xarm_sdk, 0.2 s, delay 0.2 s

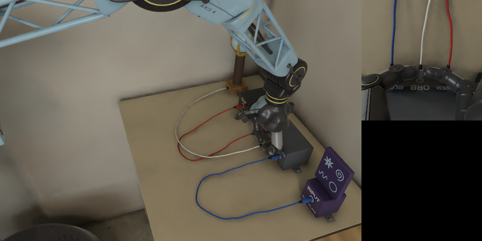R 817 -210 40, -2 3 -100, 23 97 2, 15, tips 0 -20 157, 30 126 156, 0 17 160, -30 125 156. Base. Camera 258 -677 757, 37 65 -67, 86 -50 -1
arm.set_servo_cartesian([817.5, -210.3, 39.7, 178.8, -1.6, 166.5])
arm.set_gripper_position(81)
arm.move_thumb(0.0, -20.4, 157.2)
arm.move_index(30.3, 125.6, 156.0)
arm.move_middle(0.0, 17.4, 160.0)
arm.move_ring(-30.3, 125.0, 156.3)
base.move(0.0, 0.0, 0.0)

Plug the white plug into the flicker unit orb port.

arm.set_servo_cartesian([801.7, -206.9, 86.6, 178.7, -0.9, 166.5])
arm.set_gripper_position(228)
arm.move_thumb(0.0, -33.4, 157.7)
arm.move_index(30.3, 125.1, 156.5)
arm.move_middle(0.0, 31.3, 159.9)
arm.move_ring(-30.3, 125.0, 157.3)
base.move(0.1, 0.0, 0.0)
